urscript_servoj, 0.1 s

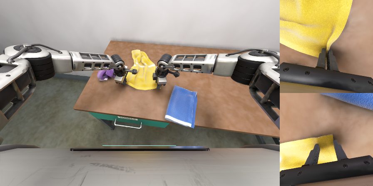R joints 73 25 -103 78 -107 64 -35, 499 -122 827, 11 0 -99, -99 -6 -11, 40. L joints 75 20 -110 70 -102 54 -50, 527 107 814, 17 -5 -98, -94 29 -17, 6. Torso joints 480. Base. Head 0 58. Camera 108 0 1338, 53 0 -85, 0 -100 0
servoj([1.2715, 0.4436, -1.7918, 1.3539, -1.8732, 1.1169, -0.6144]) # right
rq_move(162) # right
servoj([1.3171, 0.3548, -1.9167, 1.2176, -1.7867, 0.9500, -0.8779]) # left
rq_move(241) # left
set_torso([0.480])
set_base([0.000, 0.000, 0.0000])
set_head([-0.0008, 1.0111])

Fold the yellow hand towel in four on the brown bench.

servoj([1.2860, 0.4339, -1.7717, 1.3220, -1.7957, 1.1679, -0.6765]) # right
rq_move(141) # right
servoj([1.3118, 0.3512, -1.9174, 1.2081, -1.7843, 0.9480, -0.8829]) # left
rq_move(239) # left
set_head([-0.0024, 1.0099])
